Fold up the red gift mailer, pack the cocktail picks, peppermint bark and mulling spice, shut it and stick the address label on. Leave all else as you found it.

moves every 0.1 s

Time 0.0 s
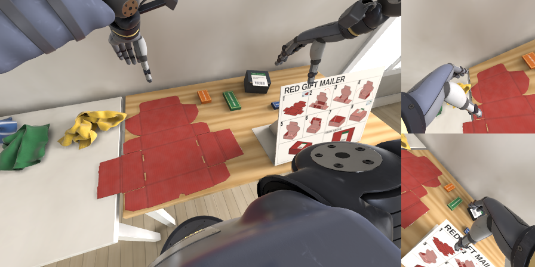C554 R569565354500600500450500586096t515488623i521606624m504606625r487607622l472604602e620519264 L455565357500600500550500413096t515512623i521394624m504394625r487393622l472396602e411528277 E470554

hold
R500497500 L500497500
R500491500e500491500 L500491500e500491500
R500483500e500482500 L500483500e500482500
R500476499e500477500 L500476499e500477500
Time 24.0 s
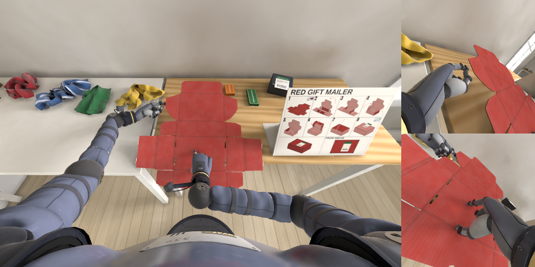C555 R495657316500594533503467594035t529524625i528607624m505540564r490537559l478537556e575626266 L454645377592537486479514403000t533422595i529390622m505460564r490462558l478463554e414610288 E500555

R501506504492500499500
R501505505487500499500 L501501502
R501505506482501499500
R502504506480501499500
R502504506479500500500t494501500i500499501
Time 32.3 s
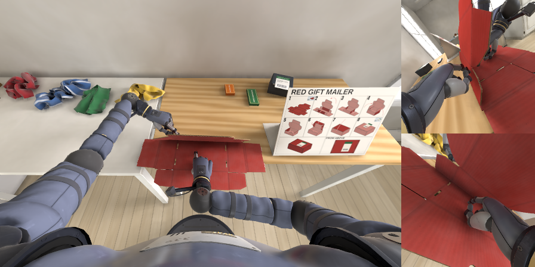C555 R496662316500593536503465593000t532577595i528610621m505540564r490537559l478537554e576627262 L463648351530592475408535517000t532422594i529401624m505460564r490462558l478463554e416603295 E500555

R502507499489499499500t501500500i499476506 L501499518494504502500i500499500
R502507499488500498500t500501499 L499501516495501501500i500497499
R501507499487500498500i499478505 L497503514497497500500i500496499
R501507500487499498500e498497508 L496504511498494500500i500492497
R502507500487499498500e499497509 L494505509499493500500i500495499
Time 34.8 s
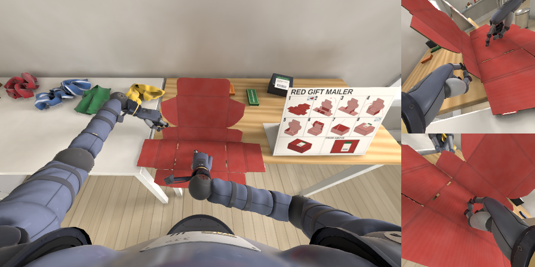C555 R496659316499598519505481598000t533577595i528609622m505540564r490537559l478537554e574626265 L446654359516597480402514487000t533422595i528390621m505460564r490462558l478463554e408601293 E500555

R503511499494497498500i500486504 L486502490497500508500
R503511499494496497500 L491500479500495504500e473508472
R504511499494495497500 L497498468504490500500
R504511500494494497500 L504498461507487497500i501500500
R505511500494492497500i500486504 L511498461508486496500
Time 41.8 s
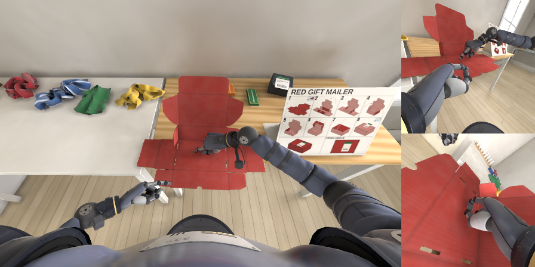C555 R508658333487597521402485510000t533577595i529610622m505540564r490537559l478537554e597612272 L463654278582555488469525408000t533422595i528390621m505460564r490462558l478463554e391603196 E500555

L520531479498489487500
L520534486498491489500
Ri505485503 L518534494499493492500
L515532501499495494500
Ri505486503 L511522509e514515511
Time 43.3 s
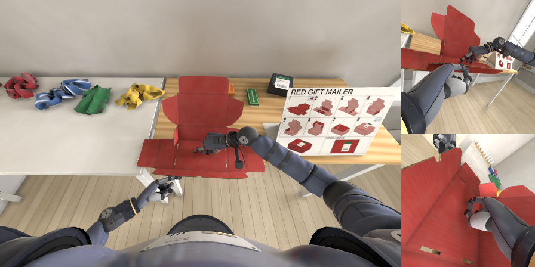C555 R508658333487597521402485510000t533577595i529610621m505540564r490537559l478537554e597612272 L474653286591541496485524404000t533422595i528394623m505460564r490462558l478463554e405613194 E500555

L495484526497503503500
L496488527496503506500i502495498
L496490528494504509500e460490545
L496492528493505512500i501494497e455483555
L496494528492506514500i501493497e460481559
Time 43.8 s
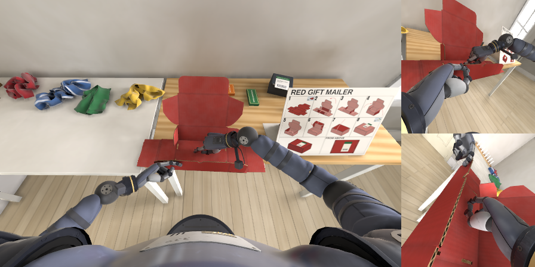C555 R508658333487597521402485510000t533577595i529610621m505540564r490537559l478537554e598612272 L472648298583553484474512404000t533422595i529396623m505460564r490462558l478463554e387609215 E500555

L496498527494507516500i501491496e473486553
L496502525497506516500e487493543
L496505521499505514500i500491496
L496506516500503511500
L497504510500502507500
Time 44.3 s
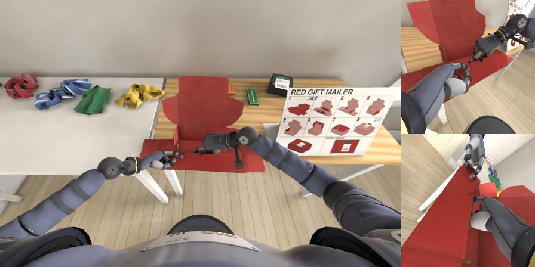C555 R508658333487597521402485510000t533577595i529610621m505540564r490537559l478537554e597612272 L470649307567570474463501407000t533422595i531392621m505460564r490462558l478463554e380606235 E500555

L499503505i498493498
hold
Li497492498
Li496492498
L500503503i496491497
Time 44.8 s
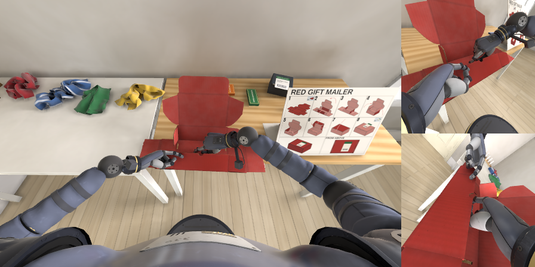C555 R508658334487597521402485511000t533577595i529610621m505540564r490537559l478537554e597612272 L470649308566570474463501407000t533422595i530393622m505460564r490462558l478463554e380606236 E500555

Ri506485504 Li496489496
L500504503
Li496489495
L500504504i496489495
Li496489495
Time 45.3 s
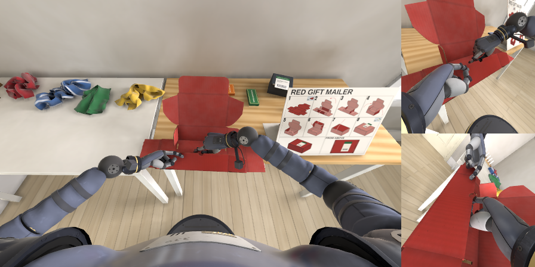C555 R508658334487597521402485511000t533577595i529610621m505540564r490537559l478537554e597612272 L471649308566570474462501407000t533422595i529392622m505460564r490462558l478463554e380606236 E500555

L500504504i497488495
Li497488495
hold
L500503503499499500500i497487495
Ri506486504 L499502500499499499500
L498500494500498495500i497488494
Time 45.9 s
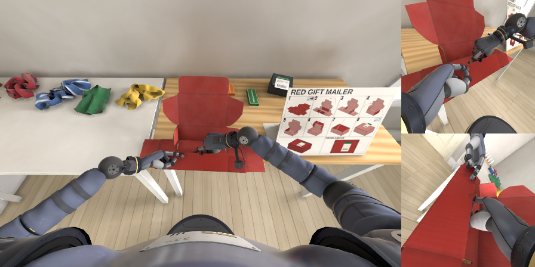C555 R508658334487597521402485511000t533577595i529610621m505540564r490537559l478537554e597612272 L471649307567570474463502407000t533422595i529387621m505460564r490462558l478463554e380606236 E500555

L496499488502497491500i496493496
L494501484505497489500i498494496
Ri505486504 L494504482507497490500
L495507481509498491500
L495508481509500493500i500498499
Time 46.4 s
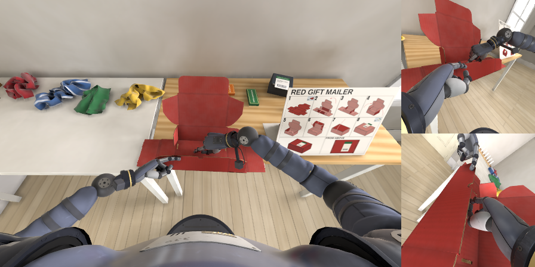C555 R508658333487597521402485510000t533577595i529610622m505540564r490537559l478537554e598612272 L469648299579559484468518407000t533422595i527380617m505460564r490462558l478463554e381605221 E500555

Ri505487503 L493510482509502497500i500500501
L492511484508504501500i500501501
L492512486507507504500i500505502
Ri505486503 L492511488506508505500i501508503
L495508493503505504500i501508503
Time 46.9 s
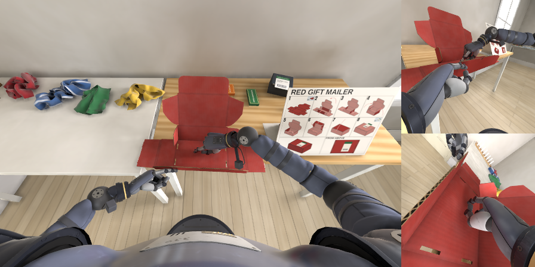C555 R508658333487597521402485510000t533577595i529610621m505540564r490537559l478537554e597612271 L466654290577562486459531414000t533422595i528384619m505460564r490462558l478463554e386607210 E500555

L498503498
L499501500500501500500
Ri505485504
L500500501500500500500
hold
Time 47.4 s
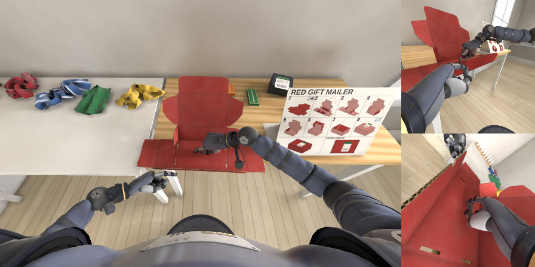C555 R508658333487597521402485511000t533577595i529610621m505540564r490537559l478537554e597612271 L465654289576564485457531415000t533422595i528389621m505460564r490462558l478463554e386606210 E500555

hold
L492500503502504504500
L484501506505508509500
Ri504485504 L479501508507510512500
L478501508509511512500
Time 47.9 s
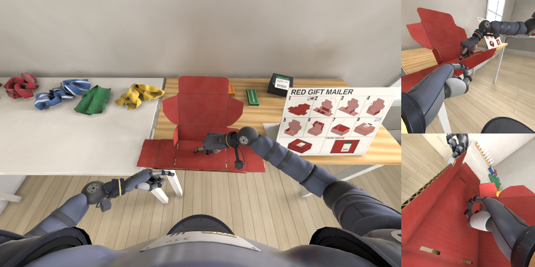C555 R508658333487597521402485510000t533577595i529610621m505540564r490537559l478537554e597612271 L459655291567572483446531422000t533422595i528390621m505460564r490462558l478463554e381603215 E500555

L479500508510511512500
L480501508511510513500
L482502508512508513500
Ri504485505 L483502508513507512500
L485502507514505512500
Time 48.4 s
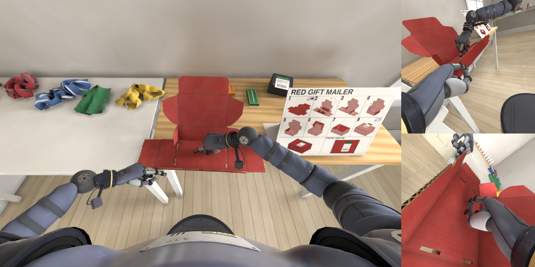C555 R508658333487597521402485510000t533577595i529610621m505540564r490537559l478537554e597612271 L448656295546588490427531439000t533422595i528390621m505460564r490462558l478463554e376598220 E500555

L486502507515503512500
Ri504486504 L487503508516503511500e495491496
L488503511515503510500
L491502515511503507500
Ri505487503 L496501520507504505500
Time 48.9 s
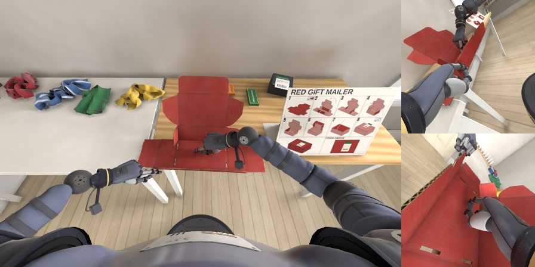C555 R508658333487597521402485510000t533577595i529610622m505540564r490537559l478537554e597612272 L441657301529595512418531452000t533422595i528390621m505460564r490462558l478463554e374595219 E500555

L500500529503505503500
L505498536500505502500
Ri505486503 L512497536499504502500
L519497530499504503500
Ri504486503 L526497520499504502500
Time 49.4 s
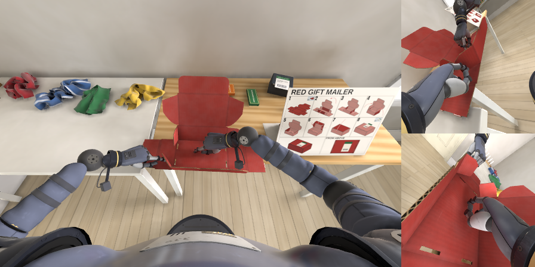C555 R508658333487597521402485510000t533577595i529610621m505540564r490537559l478537554e598612271 L446656317525596512413528460000t533422595i529391621m505460564r490462558l478463554e378603235 E500555

L530496512499505501500i500499500
L531497504498506500500
Ri504485504 L530497497497507499500
L526500491497507498500i500498499
L520502488497507497500
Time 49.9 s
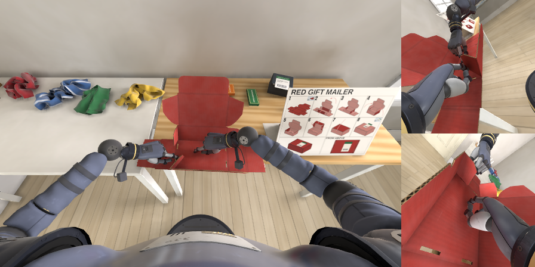C555 R508658333487597521402485510000t533577595i529610621m505540564r490537559l478537554e597612271 L461655318526596505409526469000t533422595i528391622m505460564r490462558l478463554e384610244 E500555

L515506485498507497500i501498499
L511508485499506497500
L507507489499504498500i501498500
L504504495
L501502499i501500500
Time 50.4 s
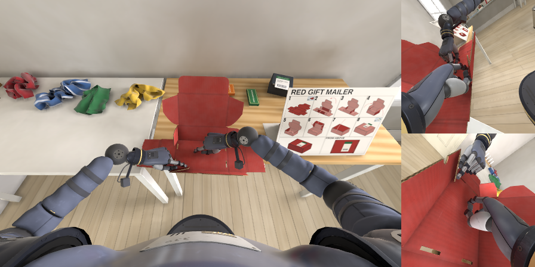C555 R508658333487597521402485510000t533577595i529610621m505540564r490537559l478537554e597612272 L467657312530595501407529476000t532422595i529388621m505460564r490462558l478463554e386612243 E500555

L498500502t500500499
Ri504484505 L493496510500497501500
L488492517501494502500
L485493518502493503500i500501500
L483496515503493503500
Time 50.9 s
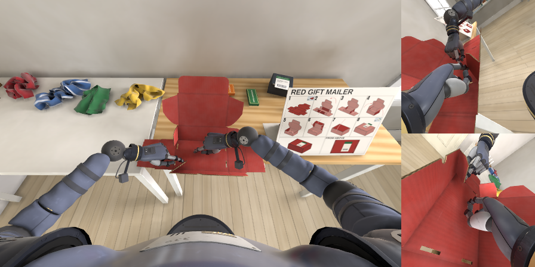C555 R508658333487597521402485510000t533577595i529610622m505540564r490537559l478537554e597612272 L462655317528596504408528471000t532422594i529389621m505460564r490462558l478463554e385610244 E500555

Ri505485504 L478498508503493503500i500501500
Ri505486504 L473499502502493502500
L470498500501495501500
L468496500501498501500
Ri504485503 L468493503500501502500
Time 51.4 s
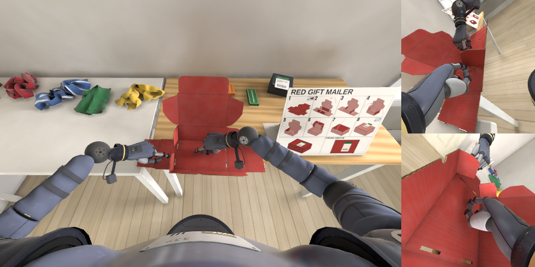C555 R508658333487597521402485510000t533577595i529610622m505540564r490537559l478537554e597612272 L448653319524597510411526463000t532422594i529390621m505460564r490462558l478463554e378604239 E500555

L470490505499504504500
L473487507498506505500
L477486508497507506500
L486490505498505504500
Ri505486504
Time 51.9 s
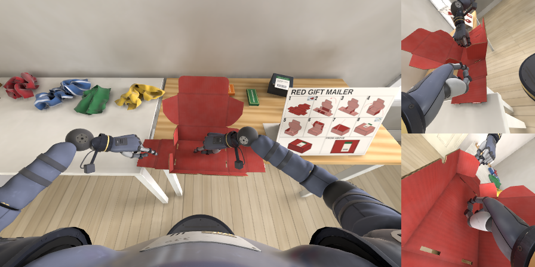C555 R508658333487597521402485510000t533577595i529610621m505540564r490537559l478537554e597612271 L435647321517598505406518470000t532422594i529390621m505460564r490462558l478463554e373597243 E500555

hold
L500501501
Li499500500
Lt500506509i497500501r500500501
Lt497530526i493502502m500499503r500500502
Lt491558531i492503502m501499505l501500501
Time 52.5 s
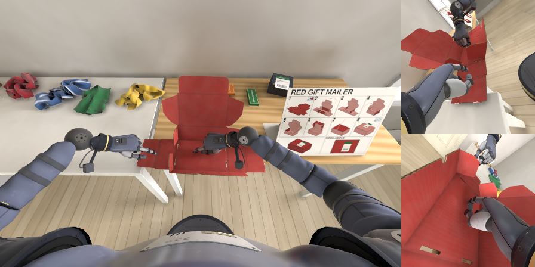C555 R508658333487597521402485510000t533577595i529610621m505540564r490537559l478537554e597612271 L435647322517598505406517471000t531439613i524391622m505459566r490462559l478463554e373597243 E500555

Lt487569521i492504502m501498508r500499504l501500502
Lt486559505i493503501m500498507r500497506l501499504
Lt490537496m500498505
Lt495518496
Lm500499501r500500501
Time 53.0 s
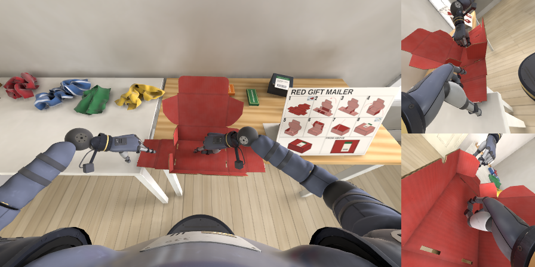C555 R508658333487597521402485510000t533577595i529610621m505540564r490537559l478537554e597612271 L435647322517598505406517471070t515511623i516394624m506457574r490460566l479462559e373597243 E500555

Ri504485503 Ll500499501
hold
hold
Ri504484504
hold
Ri504483504
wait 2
Ri504483505
Ri504484505
Ri504483505
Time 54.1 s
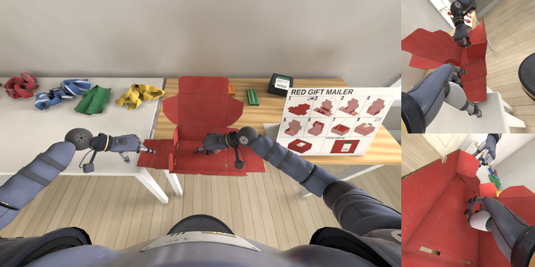C555 R508658333487597521402485510000t533577595i529610621m505540564r490537559l478537554e597612272 L435647322517598505406517471072t515512623i516394624m506456574r490460566l478461559e373597243 E500555

Ri504484504
hold
hold
hold
hold
hold
Ri504485504
hold
hold
hold
hold
Ri504485503
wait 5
Ri504484504
hold
hold
L502487501500503502500t500495501i499505501
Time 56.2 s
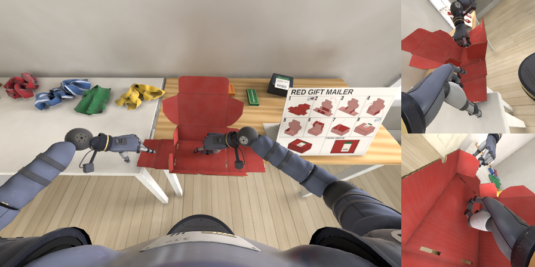C555 R508658333487597521402485510000t533577595i529610621m505540564r490537559l478537554e597612272 L435647321516599505406517471071t515512623i515395624m506456574r490460566l478461559e373597243 E500555

L504474502500505504500t500486502i499515502
Ri504484505 L506469505501506504500t500484501i500516501
L508472506500506504500t500488500i500513500
L510477506500506504500t500490500i500511500
R502512496499499494500i504484504 L512483508501506504500t500488500i500512500
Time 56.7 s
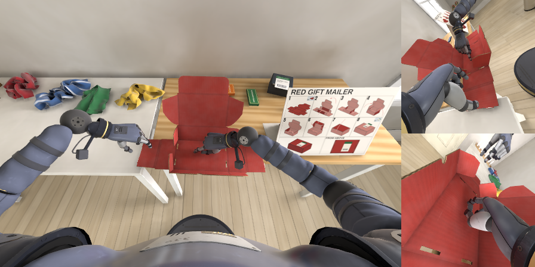C555 R508658333487597521402485510000t533577595i529610622m505540564r490537559l478537554e597612272 L439632324509599505402510482040t515492625i515417625m506456574r490460566l478461559e373594251 E500555

R502512495499500494500i504485504 L517489512501507504500t500487500i500512500
R503512495499501494500 L524493517501507504500t500490500i500511500
R503513495498501495500 L532495522501507503500t500491500i500505500
R502513495498502495500i505486503 L538496526501507503500t500502500i500501500
R502512494498503495500 L541497527502507503500t501491498i502512498m500500499r500500499l501500499
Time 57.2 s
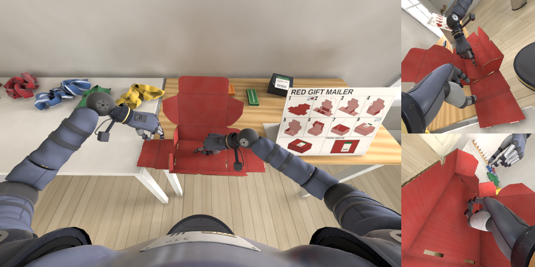C555 R508658332487597520403484516000t533577595i529610622m505540564r490537559l478537554e598613270 L455629334503600506400504495023t515480625i515428625m506456574r490460566l478461559e383599268 E500555

R502512493498504494500 L540497527502506503500t500497500i500502500m501500500r500500501l501500500
R502512493497504494500 L535498524502505502500t501487498i501511498m500500499r500500499l500500499
R502512493497504495500i503485504 L528498520502504502500t500501501i499496501m500500501r500500501l500500501
R502512492497505495500 L517500513501503501500
R501512492497506495500 L508501507t499505501
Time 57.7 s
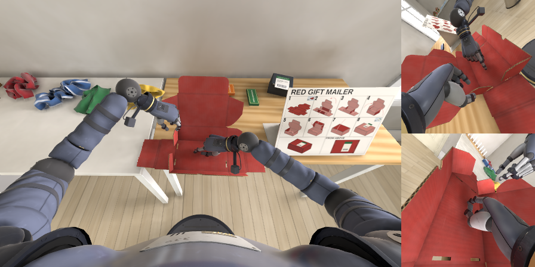C555 R508659330488598519405483527000t533577595i530610621m505540564r490537559l478537554e598615267 L469628344500600508400500503016t515475625i516431626m506457575r490460566l479461560e398601284 E500555

R501512491497507495500 L502504502
R501512491497508496500 L500507501
R500512491496508496500 L500511501
R500512491496508496500i502485504 L500513501
R500512491496509496500 L500516500
